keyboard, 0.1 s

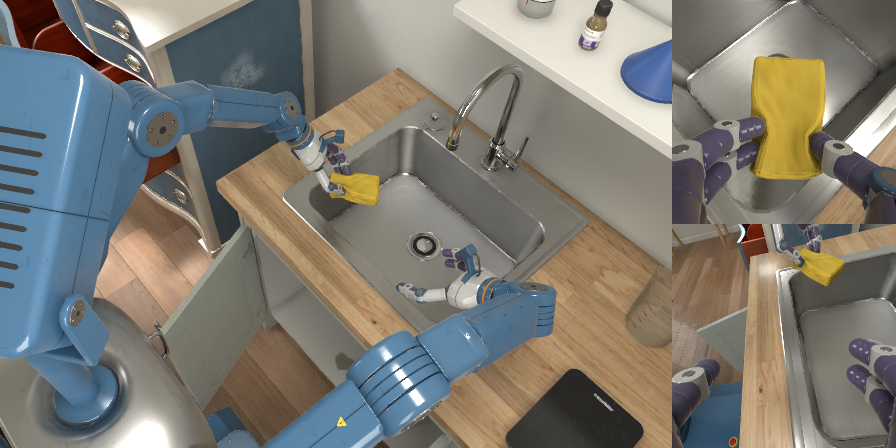R 176 988 556, -55 59 60, 79 13 60, 101, tips 0 -59 145, 12 58 147, -12 58 147. L 17 1078 844, 54 84 -6, -9 -1 -100, 35, tips 0 28 146, 12 -23 147, -12 -26 147. Camera 2089, 0 83 56, 100 -1 0

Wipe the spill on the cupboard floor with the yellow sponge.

R> a10 f2 w14 q2 x1 L> d2 r3 s19 e4 x15
